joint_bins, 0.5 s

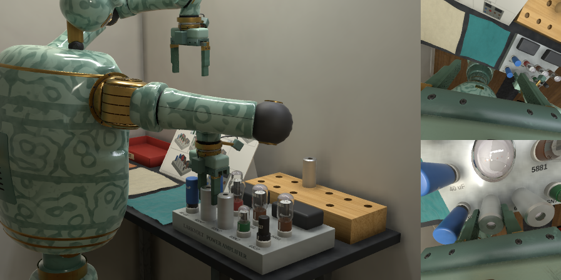R joints 91 55 -100 138 105 -99 114, 327 -199 114, 1 0 -100, 1 -100 0, 40. L joints 135 15 -99 85 164 -116 116, 442 35 415, 1 0 -100, 14 -99 0, 110. Torso joints 319. Base. Camera -569 -1339 624, 60 76 -24, 78 -62 0

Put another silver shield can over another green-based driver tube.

123 127 127 126 122 130 126 74 128 128 128 127 128 128 128 255 128 128 128 128
